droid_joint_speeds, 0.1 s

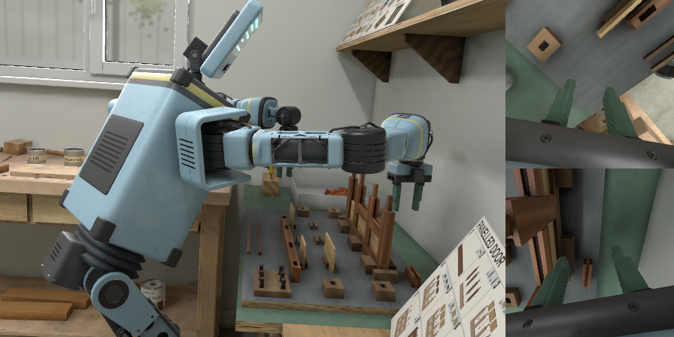R joints 127 59 -94 81 94 -94 -48, 559 -437 187, 1 0 -100, 94 -34 1, 52. L joints 128 20 -95 88 -81 88 -22, 529 64 181, 0 0 -100, -100 -1 0, 35. Torso joints 391. Base. Camera -529 -1208 504, 58 80 -18, 82 -57 6

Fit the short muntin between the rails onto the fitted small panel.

[-0.05, 0.49, 0.05, 0.16, -0.09, -0.07, 0.21, 0.52, 0.00, 0.00, 0.00, 0.00, 0.00, 0.00, -0.01, 0.68, 0.000, 0.000, 0.000, 0.00]
